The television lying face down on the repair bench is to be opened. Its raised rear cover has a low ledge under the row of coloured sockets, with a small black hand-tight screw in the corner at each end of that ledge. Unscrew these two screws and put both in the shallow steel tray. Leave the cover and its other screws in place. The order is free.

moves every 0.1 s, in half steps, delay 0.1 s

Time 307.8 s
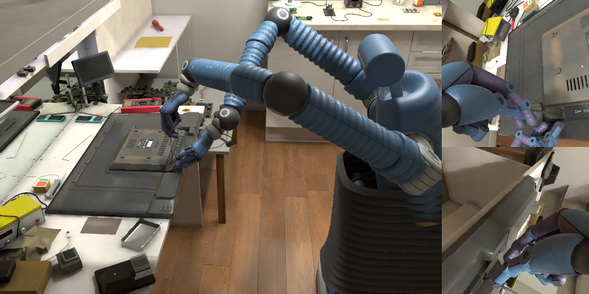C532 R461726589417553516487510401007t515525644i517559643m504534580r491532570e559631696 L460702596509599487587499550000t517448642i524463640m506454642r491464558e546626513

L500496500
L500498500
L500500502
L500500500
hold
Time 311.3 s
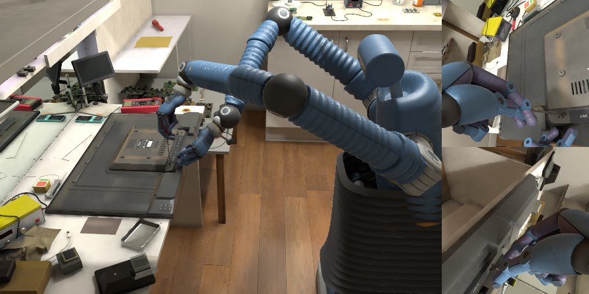C532 R461726593417553516487510401007t516525644i516559642m505534580r491532570e561631699 L457702594509599487587499550000t517448642i524463640m506454642r491464558e546627513

R503498505m500500499 L505496505
R503498505i499500500e496502497 L503496507
Rt499499500e495502495 L503496507
L505496505
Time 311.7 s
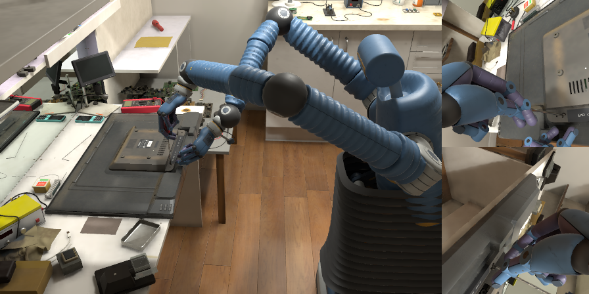C532 R461726595416553516487510401007t516525644i516559642m505533580r491532570e561630700 L458703595509599487587499550000t517448642i524463640m506454642r491464558e546627514

L505498505
R502498500 L505498505
L505496505
L505494505
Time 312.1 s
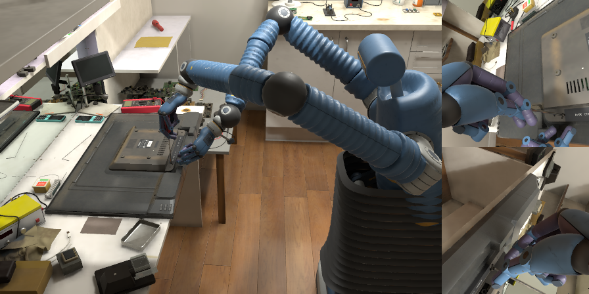C532 R461727595417553516487510401007t515524644i515559642m505533580r491532570e561631700 L458703596509599487587499550000t517448642i524463640m506454642r491464558e546626514

L505496507
L505496507
hold
R502496500 L504496503
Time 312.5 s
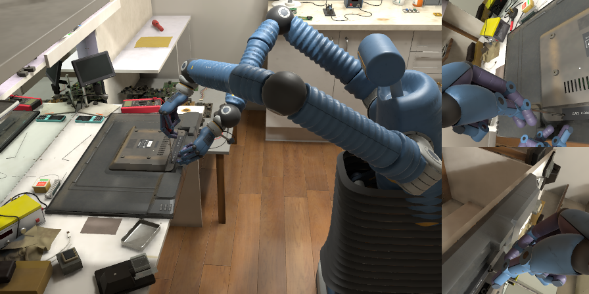C532 R462726595417553516487510401007t515524644i515559642m505533580r491532570e561631700 L459703597509599487587499550000t517448642i524463640m506454642r491464558e546626515

L504496503
L503496505
L504496503
hold
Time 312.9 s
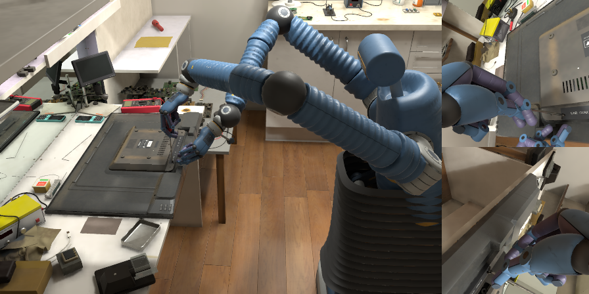C532 R462726595417553516487510401007t515524644i515559642m505533580r491532570e561630700 L459703598509599487587499550000t517448642i524463640m506454642r491464558e546626515

hold
hold
R500496502t499502500i499498500 L502494498
R497496506t500503500i500497499m500501499r500500499 L501492496
R495498507t499500500i500499500m500501500r500499500 L501488496
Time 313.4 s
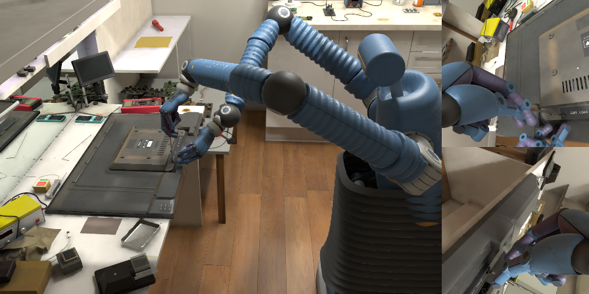C532 R461726595417553516487510401005t515526644i515558642m505534580r491532570e561631700 L459702598509599487587499550000t517448642i524463640m506454642r491464558e546626515

R493500507t499500500i500499500r500500501 L501482496
R488500508t499503500i500497499m500500498r500500498 L501472494
R485500508t499500500i500498500m500501500r500501500 L500462490e504496501
R483502505t500502500i500497499m500500499r500500499 L498458486e506494501
